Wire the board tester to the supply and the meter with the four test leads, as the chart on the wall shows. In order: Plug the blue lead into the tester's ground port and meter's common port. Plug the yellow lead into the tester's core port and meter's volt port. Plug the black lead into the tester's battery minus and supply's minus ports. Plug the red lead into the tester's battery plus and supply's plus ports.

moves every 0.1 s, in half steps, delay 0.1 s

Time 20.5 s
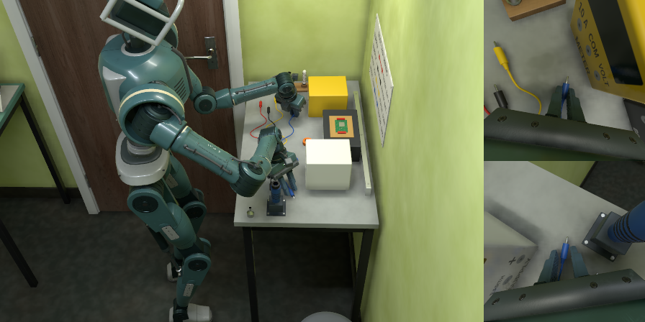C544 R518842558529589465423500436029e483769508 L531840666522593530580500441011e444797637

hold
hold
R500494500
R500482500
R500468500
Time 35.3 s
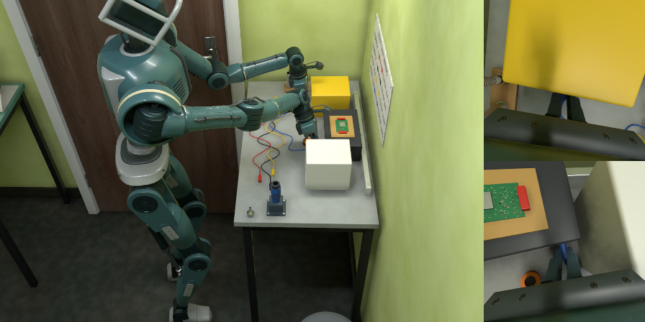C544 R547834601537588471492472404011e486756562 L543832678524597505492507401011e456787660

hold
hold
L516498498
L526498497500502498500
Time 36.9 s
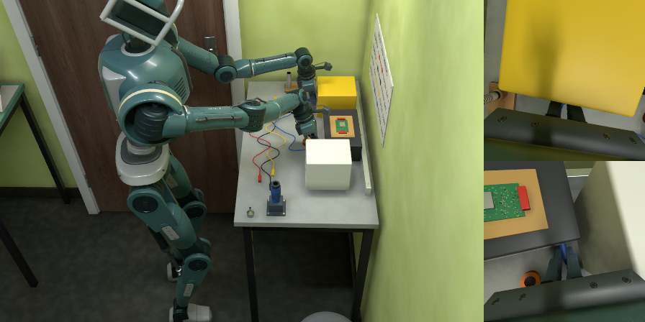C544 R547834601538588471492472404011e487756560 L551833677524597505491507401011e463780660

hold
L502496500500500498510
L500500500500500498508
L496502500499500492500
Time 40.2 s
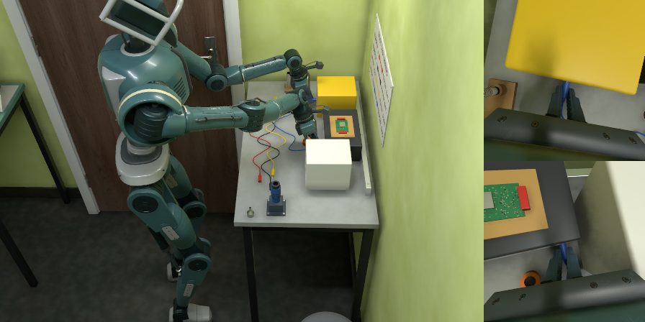C544 R547834601538588472492472404011e487756560 L548832677536593503492507401011e455788660

L524498495
hold
L518498498
L514498498
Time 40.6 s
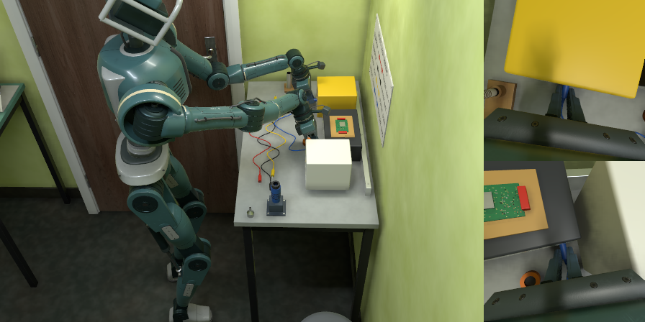C544 R547834601539588472492473404011e487756561 L549832677535594503492506401011e457787660

hold
L514498498
hold
hold
R504502500500500500513 L508500499500500498513
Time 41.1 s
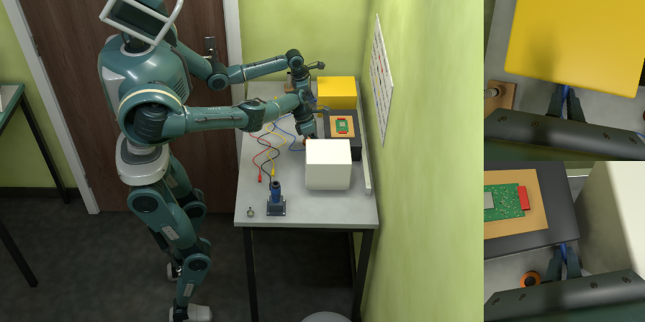C544 R547834601538588472492473404011e487756560 L549832677535594503492507401011e456787660

R500502500 L502500500500500500500
L494504501
hold
hold
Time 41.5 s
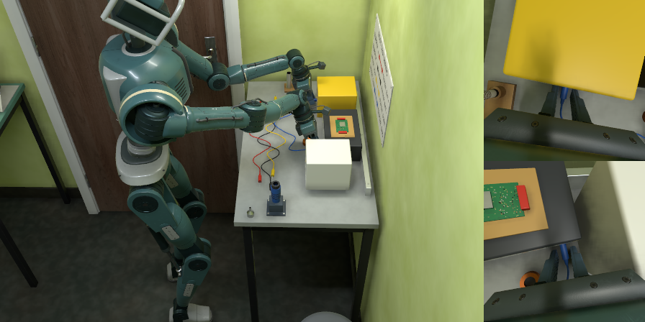C544 R547834601538588472492473404024e487756560 L549832677535594503492507401024e456787660

hold
R500500500
hold
hold
hold
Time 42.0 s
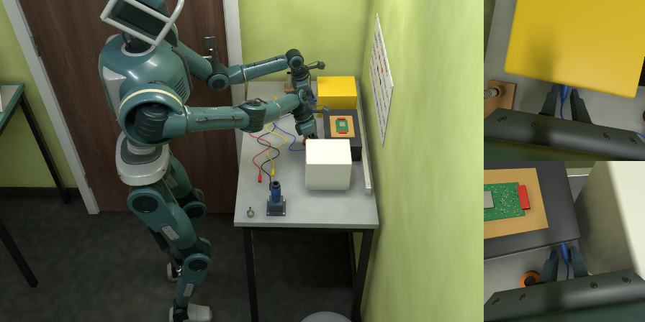C544 R547834601538588472492473404024e487756560 L549832677535594503492507401024e456788660

R490494501502510498500 L498494500500494500500
R480486500504520498500 L496488500500488500500
R470482501506530497500 L496482500500484500500
R464480502506536495500 L496480500500482500500
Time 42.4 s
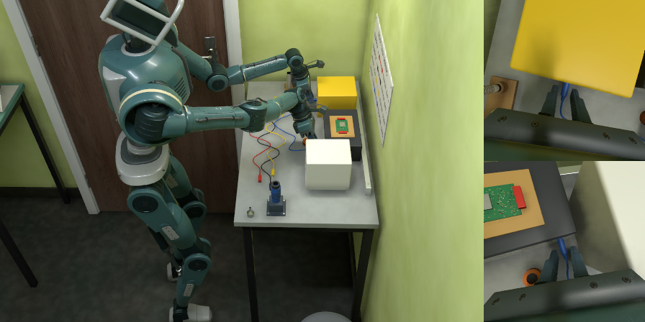C544 R544832602537588470482475405024e488755559 L548831677535594505498507400024e455788659

R460482502506538495500 L494480501500482500500
R460484500506538495500 L490484503500480500500
R459488494506538497500 L485488506498480498500
R459492490506538497500 L481492508498480498500
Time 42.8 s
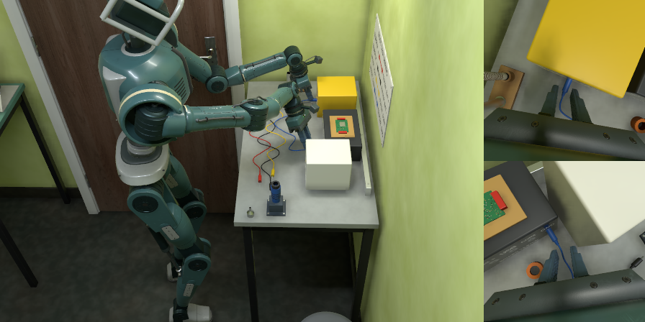C544 R536828602531588464456480413024e489753558 L547827677534593510512506401024e455789658

R458496487506538495500 L477496509500480500500
R456500487504538496500 L477498509500478500500
R456502487504538498500 L475500511500478500500
R456502487506538497500 L475500511500478500500
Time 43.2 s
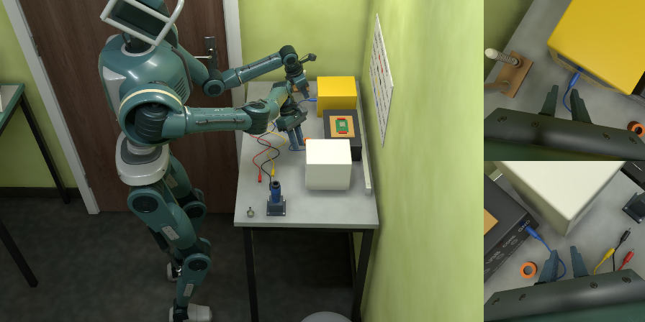C544 R527828599523589460432485428024e490753555 L542826679533593514527505404024e451792656

R458500485506538495500e501518476 L473500511500478500500
R458500485506538495497e501518476 L473500511500476500500
R460500482506538495500 L469500511500474500500
R464500480506536495496 L463500514500470500503
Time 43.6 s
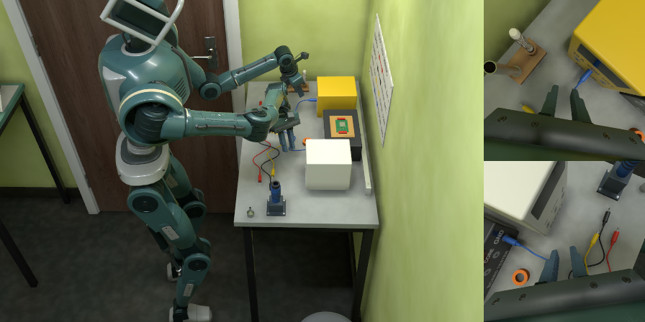C544 R518828596515590459415490449021e490756550 L536826682531593520544504410024e448794655

R467502477504534498500 L458500517498466500500
R469502477504534498500 L456498517498464498500
R471500477506534497500 L456500517500462498500
R473500475506532497500 L456500517500462500500
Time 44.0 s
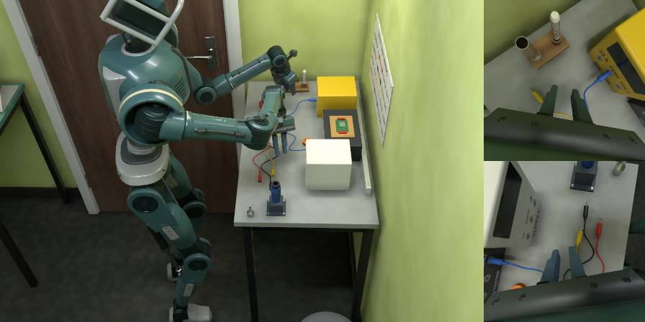C544 R511828592507591459404495472018e491758544 L527825685527593526565502424027e443798652

R475500475504530498500 L454498517500462500500
R477502476504530496500 L454500517500462500500
R479504478504530496500 L457504515500462500500
R482508482504530498500 L463508512500464500500
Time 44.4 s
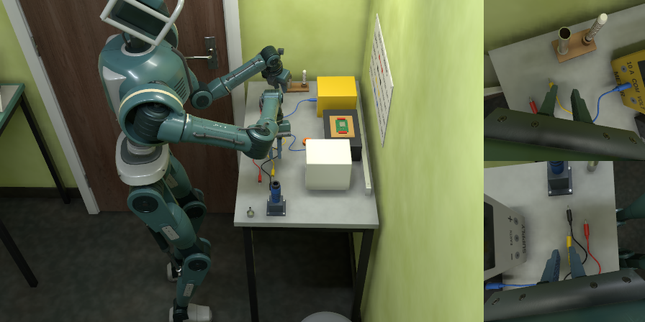C544 R505828587501592462400498494018e491760536 L517825689519593532584501445027e439800649

R489514487504526498500 L477514509500470500500
R495518494504522498500 L489516505498476500500
R498512498502514500500 L496512500500486500500
R498506500500506500500 L498506500
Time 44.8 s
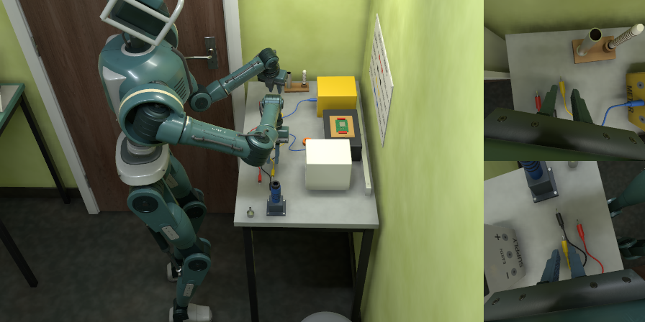C544 R503831584496593464401500513018e490763532 L513828691513593534593500464027e438801646

L500502500500500500500
hold
L500500500
hold
hold
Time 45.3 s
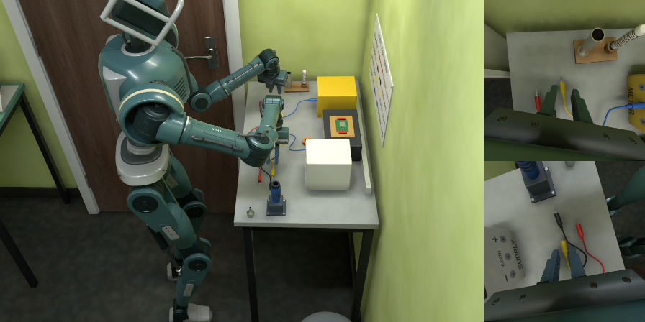C544 R503831584495593464401500514018e490764532 L512829691513593534593500464027e438801646

hold
R502512498 L500512500
R504526496 L498526502
R502542496 L498542502
R500548498500498500500 L500550502500502500500
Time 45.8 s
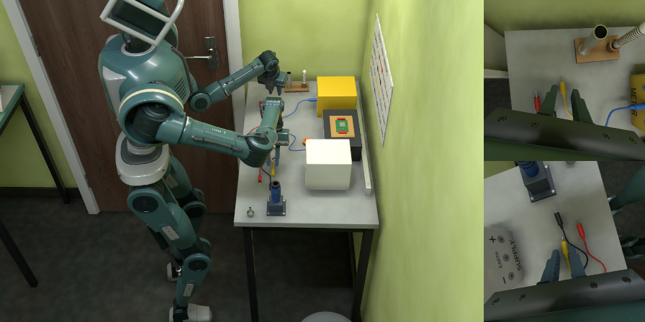C544 R503834584495593464401500514018e489765532 L512831691513593534593500464027e437801645

R500542500 L500544500
R502526500 L498528500
R500512498
hold
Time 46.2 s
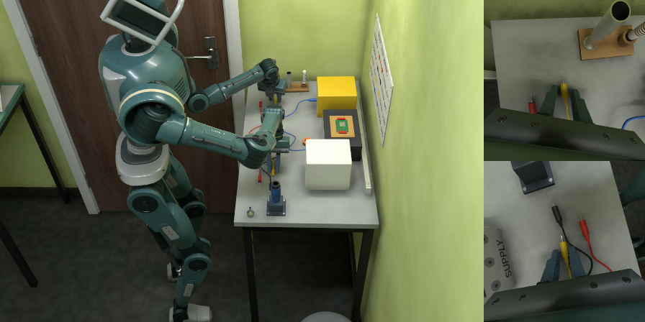C544 R504842584495593464401500513018e488768534 L512840691513593534593500463027e435802645

hold
R498502500500500500482 L500502500500500500473
hold
R500502500
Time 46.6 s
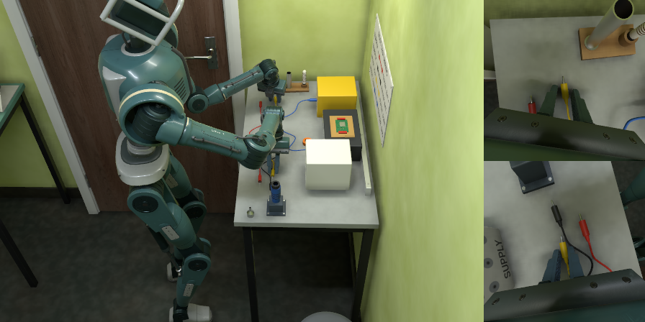C544 R503842584496593464401500513012e488768534 L512840691513593534593500463027e435802645

hold
hold
L500502500
hold
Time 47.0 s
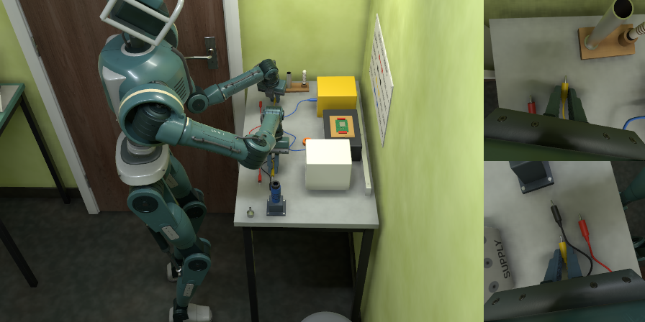C544 R503842584496593464401500513011e488768534 L512840691514593534593500463012e435802645

hold
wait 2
R498488498500492500500 L500492500500506500500
R496474500502484500500 L502480500500514500500
R504456502502474498500 L510468499500520500500
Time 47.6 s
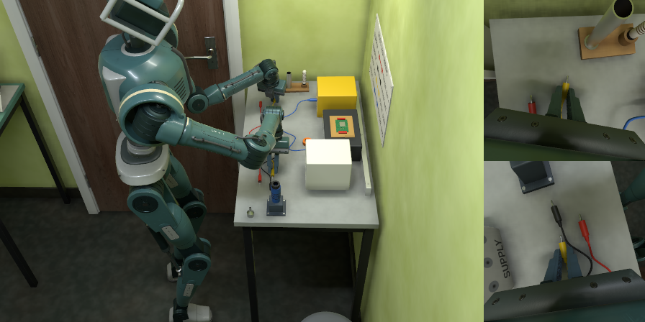C544 R503842584496593464401500511011e488768534 L512840691514593534592500462011e435802645

R515446504502466498500 L516464498502526500500
R527442507502464498500 L524462495502530500500
R535444506502464498500 L527464491500530500500
R539444508502464496500 L531466491500528500500
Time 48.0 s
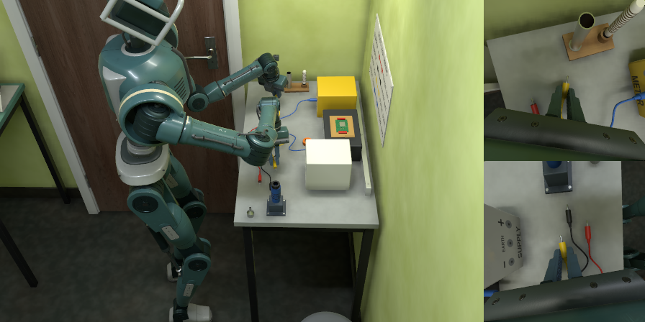C544 R506831585506594466401502488011e491761531 L515833690519593532584501446011e435802648

R539446508502462496500 L533468492502528500500
R541446510502462498500 L535468490502530500500
R541446510504464498500 L535468490500530500500
R539444510504464498500 L533470490500530500500
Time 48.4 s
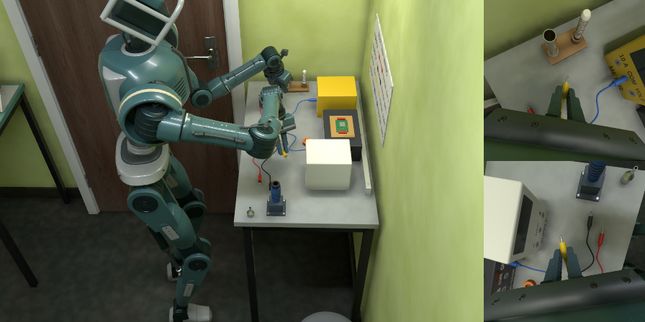C544 R514819586517594470408504461011e494753529 L522825688525593528571502429011e440800651

R539446510502464496500 L533468490500530500500
R540450514502462496500 L533468490502528500500
R538456518502462496500 L533470490502528500500
R537464528504464498500 L533472486500530500500
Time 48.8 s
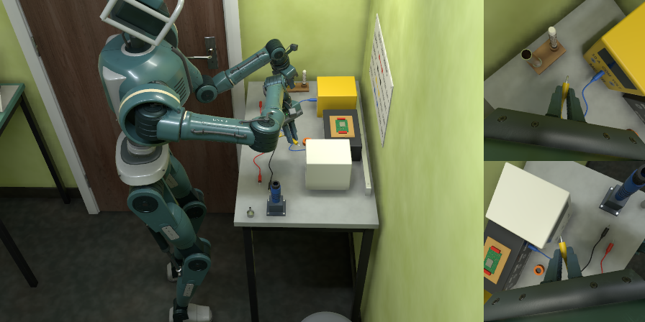C544 R523808588526594478422507438011e496745527 L529819686530592523554503416011e445797655

R536476538504464498500 L530474483500530500500
R531492547504464496500 L526480477500528500500
R528508551502464496500 L521488470502528500500
R525524548502464496500 L516496464502528500500
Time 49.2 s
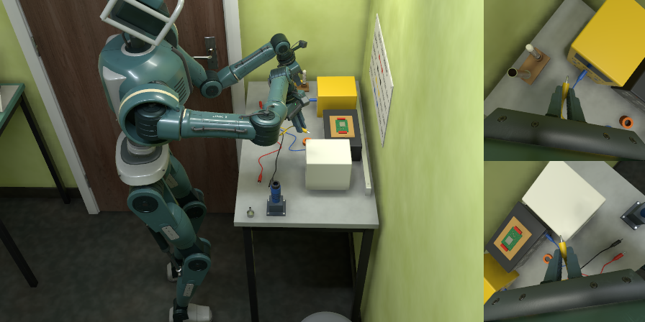C544 R530803596532594488441510420011e497741530 L535813682534593516534504406011e449793657

R523536544504462498500 L516504460500530500500
R522546538504462498500 L514512460500530502500
R520552536504464496500 L512518462500528500500
R518556532504464496500 L508524467500528500500
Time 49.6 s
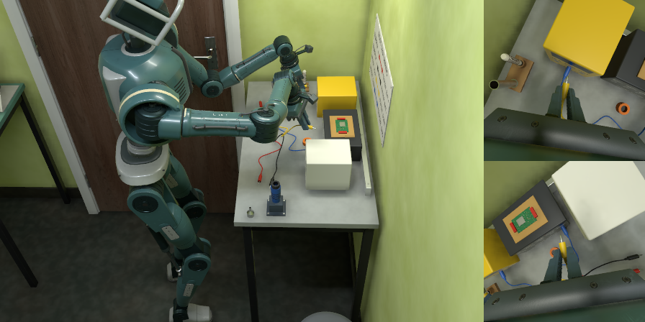C544 R536810605536593499466512407011e496744535 L539814674536593510513506401011e450793657

R515552527502466498500 L507526473502526500500
R510540517502474498500 L504524483502520500500
R503528510502482498500 L501520492500514500500
R500516504
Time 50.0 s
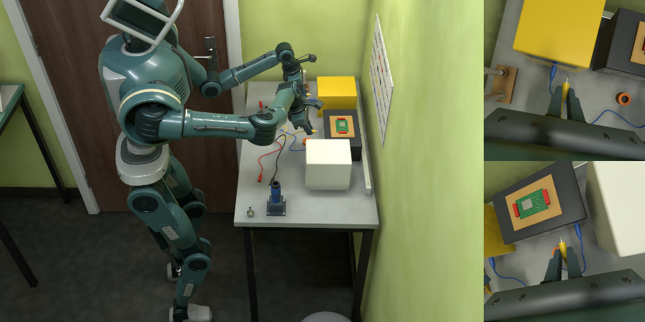C544 R539821611537593509489513402011e495749538 L541819668537593504495507400011e449794656

R500508500500496500500 L500504500500504500500
L500502500
hold
hold
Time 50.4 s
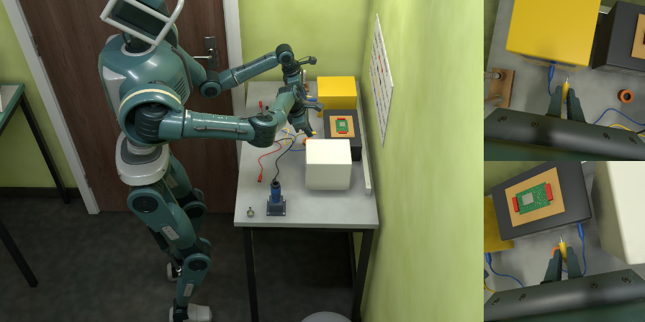C544 R539823611537592511494514401011e495750538 L541821668537593503490507401011e449794657

hold
hold
hold
R502510502 L502510500
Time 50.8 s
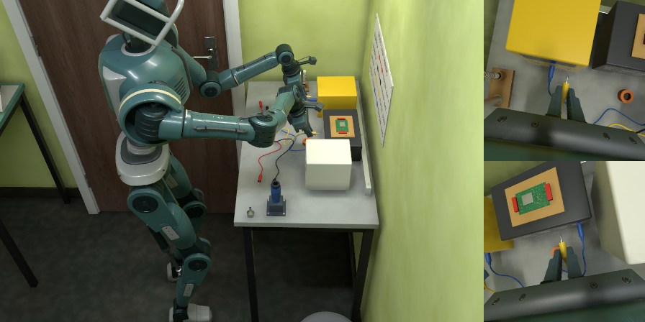C544 R539823611537592511494514401011e495750538 L540821668537593503490507401011e448794657

R506524501 L506522499500498500500
R510540503500502500500 L510538499
R514546502 L514546500500498500500
R512540501 L514538500
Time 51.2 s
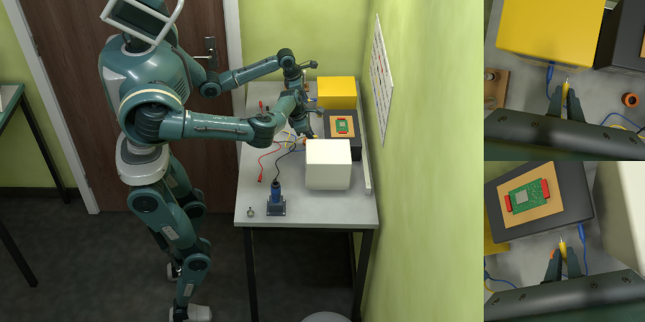C544 R541829612537592510493514401011e494753540 L542826668537593503491507401011e448794657

R512526501 L512524499
R514512498 L512512499
R516504500 L514504498
R516500500 L516500500
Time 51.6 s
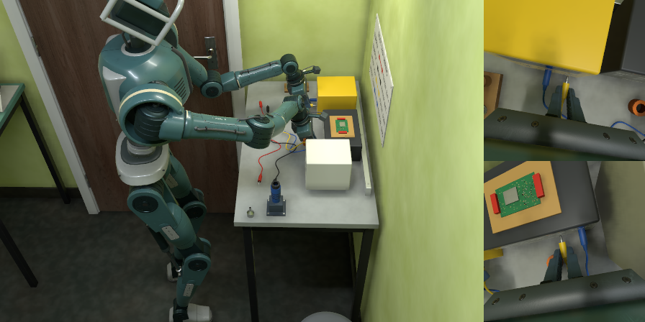C544 R544834612537592510493514401011e492756543 L545831668537593503492507401011e450793656

R516498498 L516498500
L512496501
hold
hold
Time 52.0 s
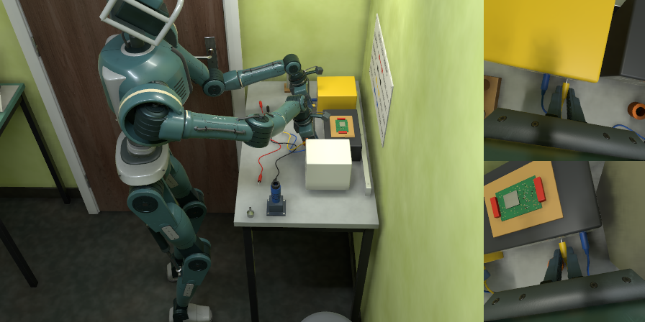C544 R545834612536593510493514401011e492756544 L547832667536593503491507401011e452791656

hold
R516498498 L514494500
R524496497 L522494500
R528496497 L528494499
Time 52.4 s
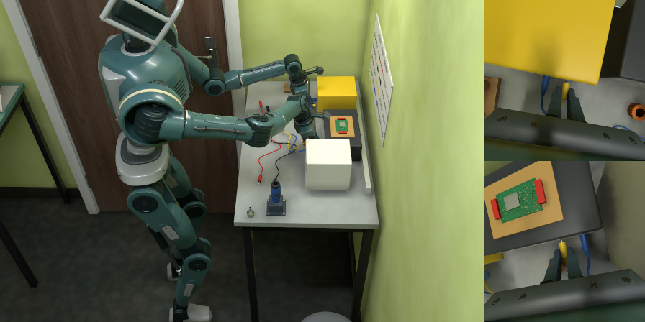C544 R546834612536593510493514401011e492757545 L547832667536593503492507401011e453791656

R534496498 L532494498
R534498498 L530494499
hold
R518498496 L516494500
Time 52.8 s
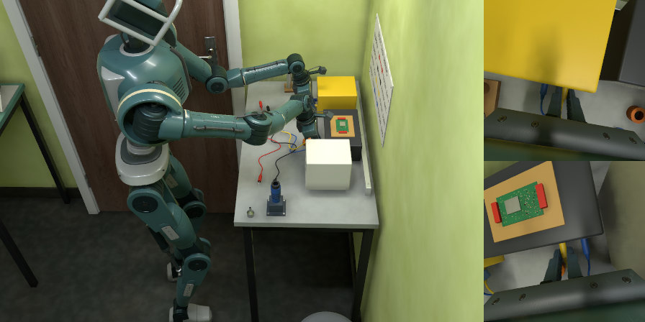C544 R547834612535593510493514401011e491757547 L549831667534594503492507401011e456788656

R510496497 L508496501
R508496495
hold
hold
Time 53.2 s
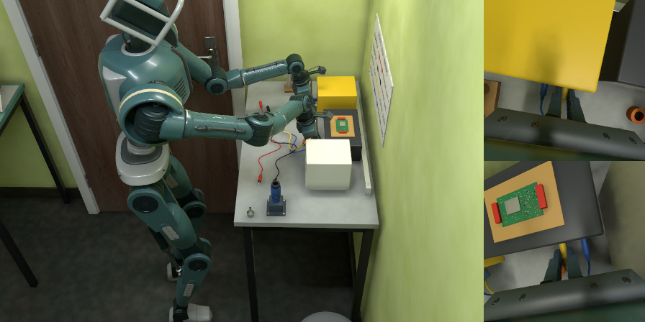C544 R547834612536593511493514401011e491757546 L549831667536593503492507401011e455789656

R506498497500502498513 L504498500500500498513
R502500500500500500500 L500500500500500500500
hold
hold
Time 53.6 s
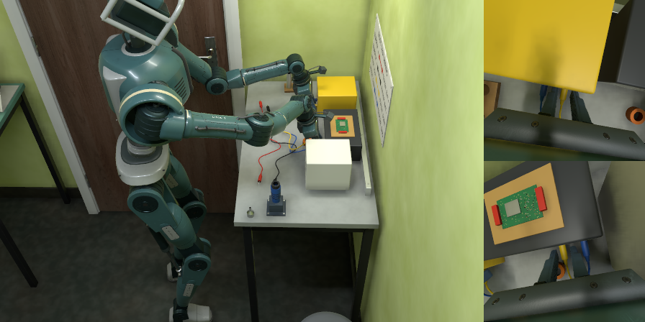C544 R548834612535593511493514401024e491757546 L549831667536593503492507401024e455789656

hold
hold
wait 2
R494484499 L498494500500496500500
R486468498500502500500 L496488500500492500500
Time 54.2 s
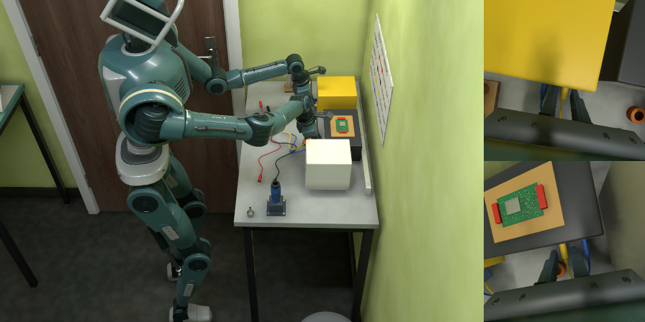C544 R548834612536593511493514401024e491757546 L549831667536593503492507401024e455789656

R475454491500506500500 L492478501500484500500
R466452484498512502500 L486474502498478500500
R461460476498520502500e510482465 L478476504498476500500
R461474472498528502500e505492471 L470484505500476500500
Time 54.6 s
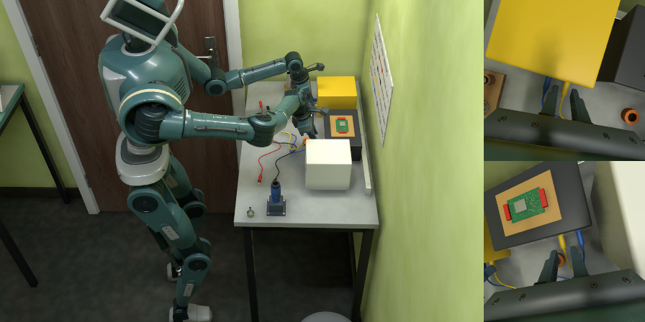C544 R543826610536593509489514402024e494752540 L547827667536593507503506400024e454790655

R462488468496534504500e502498480 L462492506500474500500
R462498464496536504500 L458496507500474500500
R460504462496538504500 L456500507498476500500
R461506460496538504500 L456500507498476500503
